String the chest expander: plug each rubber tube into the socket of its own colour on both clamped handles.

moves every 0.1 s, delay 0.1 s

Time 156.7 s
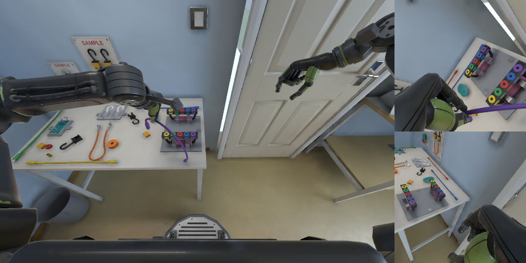C550 R573562351472594481443500582023t515521624i515574626m506543574r490540566l478539559e620548275 L455583338475597504483500402000t513465626i517449626m506456568r490458560l479459555e388538293 E500550

L476521503
L485512502
L494504500
hold
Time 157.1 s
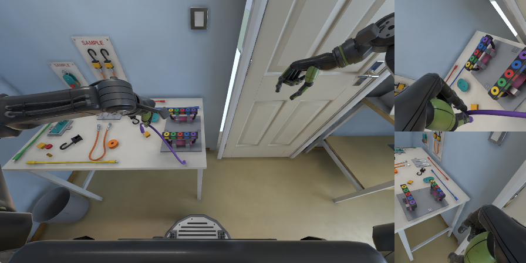C550 R573562351472594481443500582023t515521624i515574626m506543574r490540566l478539559e621548275 L448589339475597504483500402000t513465626i517449626m506456568r490458560l479459555e383542288 E500550

hold
hold
hold
L499498499
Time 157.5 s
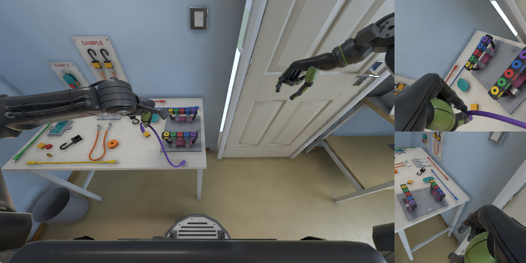C550 R573562351472594481443500582023t515521624i515574626m506543574r490540566l478539559e620548275 L448589339475597504483500402000t513465626i517449626m506456568r490458560l479459555e383542288 E500550

L499497498
hold
hold
hold
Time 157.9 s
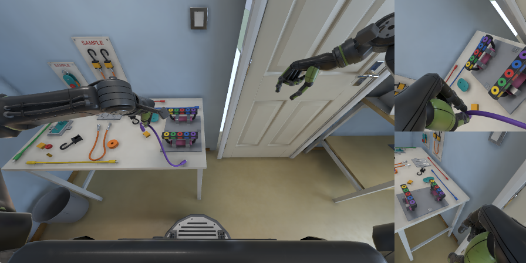C550 R573562351472594481443500582023t515521624i515574626m506543574r490540566l478539559e620548275 L448588339475597504483500402000t513465626i517449626m506456568r490458560l479459555e383542288 E500550

L489509501
L480520503
L476525504500500499500
L477525504
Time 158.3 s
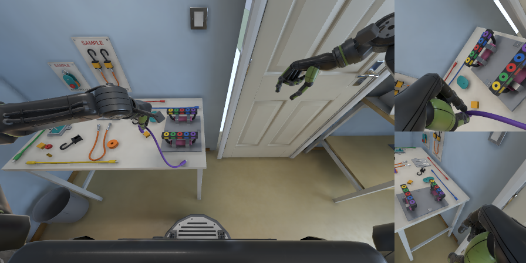C550 R573562351472594481443500582023t515521624i515574626m506543574r490540566l478539559e620548275 L442595340475597504483500402000t513465626i517449626m506456568r490458560l479459555e378546283 E500550

L478525503500500499500
L479525503500500498500
L479525503
L479526503501500498500
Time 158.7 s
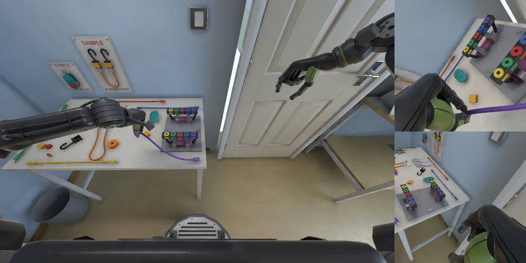C550 R573562351472594481443500582023t515521624i515574626m506543574r490540566l478539559e621548275 L433607342477597504483500402000t513465626i517449626m506456568r490458560l479459555e374550276 E500550

L480525503500500498500
L481525503500500498500
L483523502500500498500
L485522501500500497500
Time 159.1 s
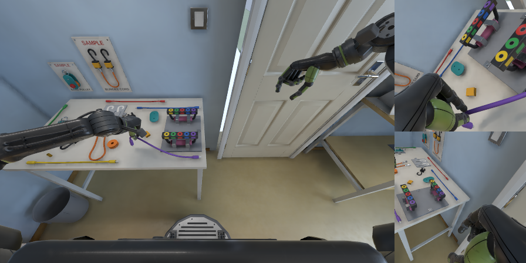C550 R573562351472594481443500582023t515521624i515574626m506543574r490540566l478539559e621548275 L426618343480598503483500402000t513465626i517449626m506456568r490458560l479459555e371554271 E500550

L487520501500500496500
L489520501500500496500e498502495
L489519502500500496500
L490518502499500496500
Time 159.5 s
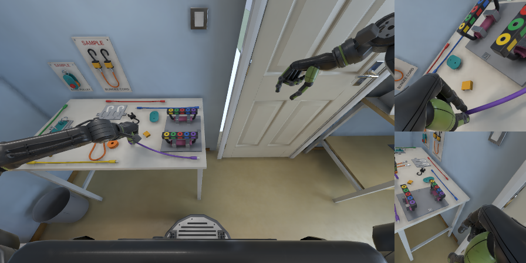C550 R573562351472594481443500582023t515521624i515574626m506543574r490540566l478539559e621548275 L421626344485599503482500402000t513465626i517449626m506456568r490458560l479459555e370555268 E500550

L491518500499500496500
L493517500500500496500
L495515500500500496500
L496513500499500496500
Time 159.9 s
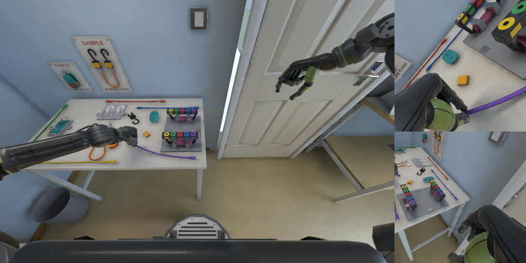C550 R573562351472594481443500582023t515521624i515574626m506543574r490540566l478539559e621548275 L418635345492600502483500402000t513465626i517449626m506456568r490458560l479459555e370558267 E500550

L497512500499500496500
L497512500500500496500
L498510499500500497500
L498508499500500497500
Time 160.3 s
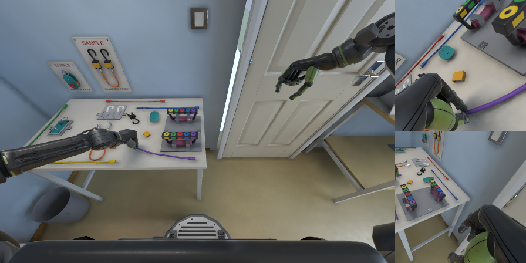C550 R573562351472594481443500582023t515521624i515574626m506543574r490540566l478539559e621548275 L417640345497600501483500402000t513465626i517449626m506456568r490458560l479459555e370559267 E500550

L499506499
L499504500500500499500
L500501500500500499500
hold
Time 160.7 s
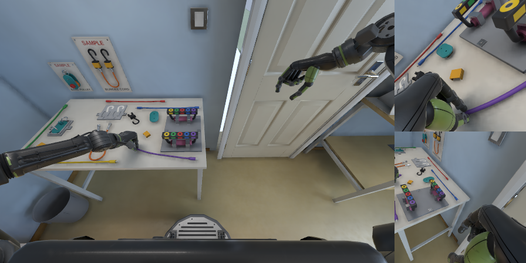C550 R573562351472594481443500582023t515521624i515574626m506543574r490540566l478539559e621548275 L417642345500600500482500402000t513465626i517449626m506456568r490458560l479459555e370560267 E500550

hold
hold
hold
hold
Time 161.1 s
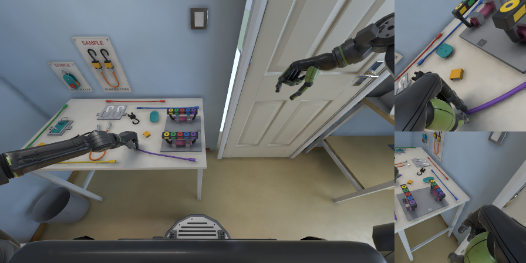C550 R573562351472594481443500582023t515521624i515574626m506543574r490540566l478539559e621548275 L417642345500600500483500402000t513465626i517449626m506456568r490458560l479459555e370560267 E500550

hold
hold
L502499495500496500500
L504499491500492500500
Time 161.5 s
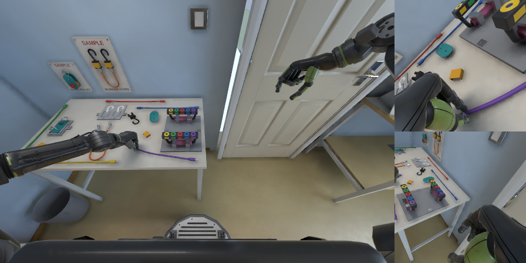C550 R573562351472594481443500582023t515521624i515574626m506543574r490540566l478539559e621548275 L417642344500600500485500401000t513465626i517449626m506456568r490458560l479459555e370560266 E500550

L504500488500491500500
L504500489500491500500
L504500489500491500500
L505499490500491500500
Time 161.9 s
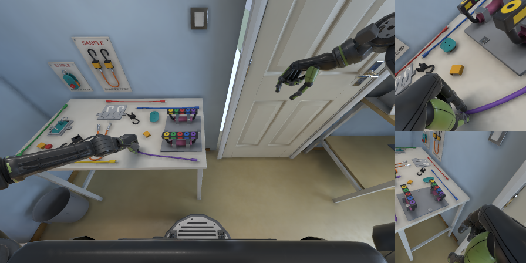C550 R573562351472594481443500582023t515521624i515574626m506543574r490540566l478539559e621548275 L419643340500600500498500400000t513465626i517449626m506456568r490458560l479459555e370562265 E500550

L503499493
hold
hold
hold
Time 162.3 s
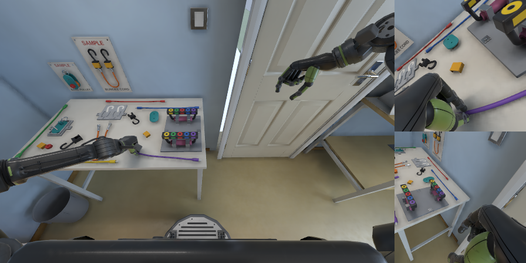C550 R573562351472594481443500582023t515521624i515574626m506543574r490540566l478539559e621548275 L420643339500600500503500400000t513465626i517449626m506456568r490458560l479459555e370562265 E500550

Lt502493498i500503499m500500502r500501501l500501501
Lt502503499i499491501m500500504r500501503l501501502
Lt502512499i498480501m500500506r500501505l500501504
Lt502513499i498476500l500501504
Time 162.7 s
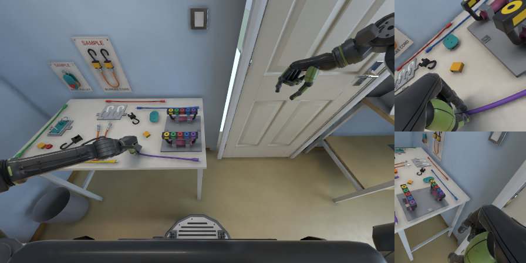C550 R573562351472594481443500582023t515521624i515574626m506543574r490540566l478539559e621548275 L420643339500600500503500400004t515468625i516442627m506456572r490459563l479461557e370562265 E500550

Li498485498l500500502
Lr500500501l500500501
hold
hold
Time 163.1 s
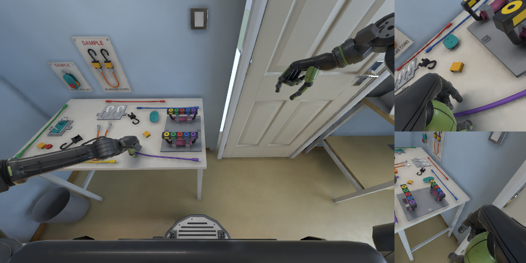C550 R573562351472594481443500582023t515521624i515574626m506543574r490540566l478539559e621548275 L420643339500600500503500400022t515479625i515427625m507456574r490460566l479461560e370562265 E500550

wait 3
L500498499
hold
L500496499
L500490499
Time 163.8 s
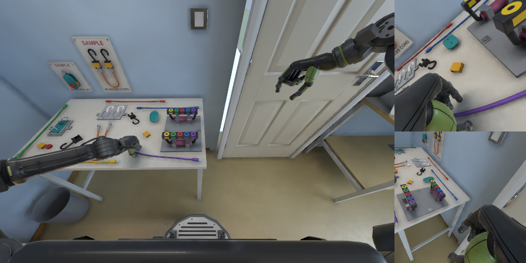C550 R573562351472594481443500582023t515521624i515574626m506543574r490540566l478539559e621548275 L420642339500600500503500400022t515479625i515427625m507456574r490460566l479461560e370562265 E500550

L499483499
L499475499
L500470499500499498500
L500462500500499496500e495484492
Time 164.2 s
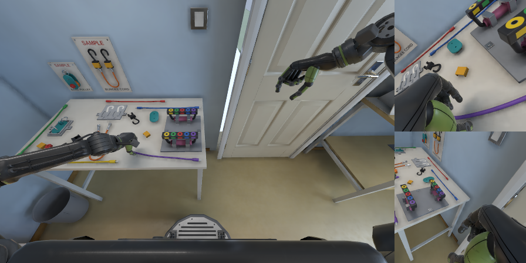C550 R573562351472594481443500582023t515521624i515574626m506543574r490540566l478539559e621548275 L420634338500600500503500400022t515479625i515427625m507456574r490460566l479461560e369560263 E500550

L499455499500500494500
L499450499501500493500
L499449499501499492500
L499448500500499491500
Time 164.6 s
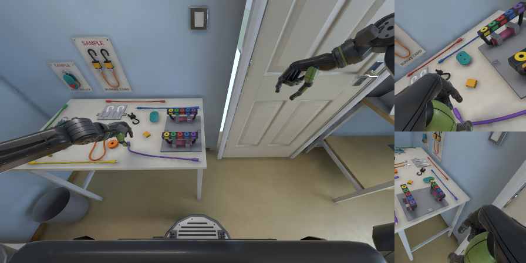C550 R573562351472594481443500582023t515521624i515574626m506543574r490540566l478539559e621548275 L420615339509600501504501400022t515479625i515427625m507456574r490460566l479461560e366553258 E500550

L500448501500499490500
L501449502501499488500
L501449503501499487500
L502449503501499486500
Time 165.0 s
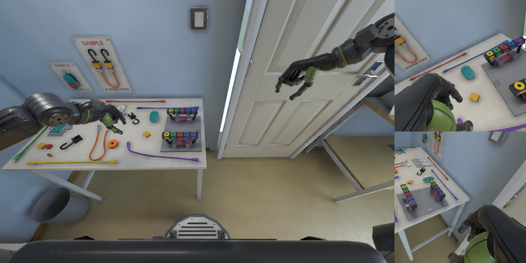C550 R573562351472594481443500582023t515521624i515574626m506543574r490540566l478539559e621548275 L421591340527596502506501400022t515479625i515427625m507456574r490460566l479461560e364548251 E500550

L502449504501499486500
L502450504501499485500
L503451504501499486500
L502466502500499490500
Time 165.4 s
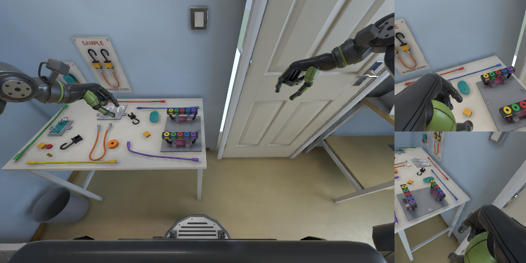C550 R573562351472594481443500582023t515521624i515574626m506543574r490540566l478539559e621548275 L422569342547588504508501400022t515479625i515427625m507456574r490460566l479461560e364546251 E500550

L501486500500500496500
hold
hold
hold
hold
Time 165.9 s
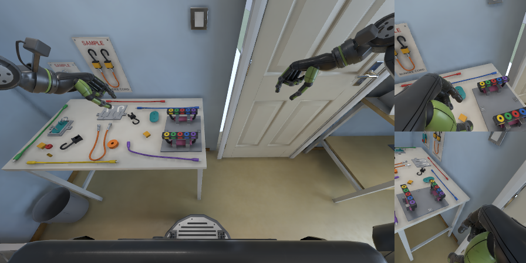C550 R573562351472594481443500582023t515521624i515574626m506543574r490540566l478539559e621548275 L423566343550587504508500400022t515479625i515427625m507456574r490460566l479461560e364546251 E500550

L500500499
hold
L500500499
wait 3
B500501500
B500505499
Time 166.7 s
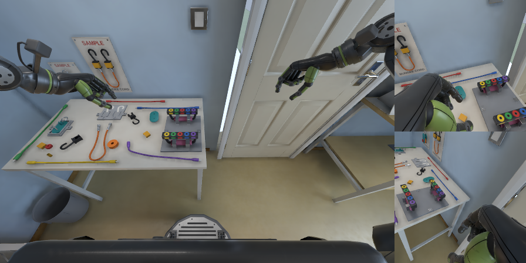C550 R573562351472594481443500582023t515521624i515574626m506543574r490540566l478539559e621548275 L423566343550587504508500400022t515479625i515427625m506456574r490460566l479461560e364546251 E500550

B499513497
B498521496
L496500498 B497529495
B497536494
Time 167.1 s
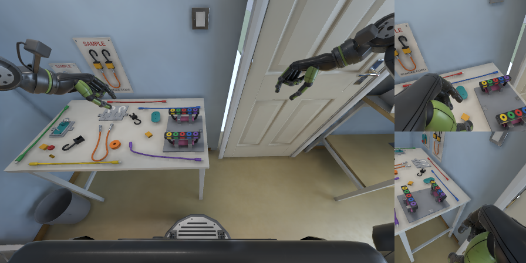C550 R572562351472594480443500582023t515521624i515574626m506543574r490540566l478539559e619548275 L422566342550587504508500400022t515479625i515427625m507456574r490460566l479461560e363546251 E500550

B496542492
B496547490
B496552489
B495557489
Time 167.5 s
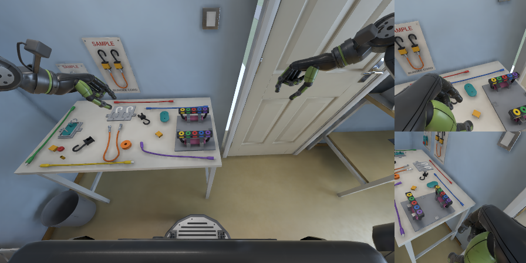C550 R573562351472594481443500582023t515521624i515574626m506543574r490540566l478539559e620548275 L423566343550587504508500400022t515479625i515427625m507456574r490460566l479461560e364546251 E500550

B495561489
B495564488
B495564487
B494566487
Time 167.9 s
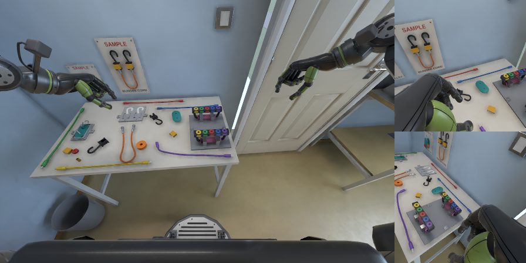C550 R573562351472594481443500582023t515521624i515574626m506543574r490540566l478539559e621548275 L423566343550587504508500400022t515479625i515427625m506456574r490460566l479461560e364546251 E500550

B494566487
B495564488
B495563488
B495560488
